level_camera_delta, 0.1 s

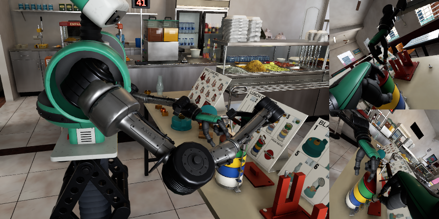R 303 408 806, 6 97 22, 3 -23 97, 0, tips 13 37 124, 16 55 124, 6 43 65, -10 41 58, -21 40 53. L 227 452 861, 37 84 -39, -79 51 34, 29, tips 15 -16 125, 15 -78 126, 6 -43 74, -10 -41 66, -22 -39 59. Base. Camera 646, 1 35 94, 100 -2 0

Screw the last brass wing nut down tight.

R503501501498547513500t505510497i501494498m500501498r500500500l500500499 L500510501501500503485t500500500i502514499m500500500r500500500l500500499 B500500500
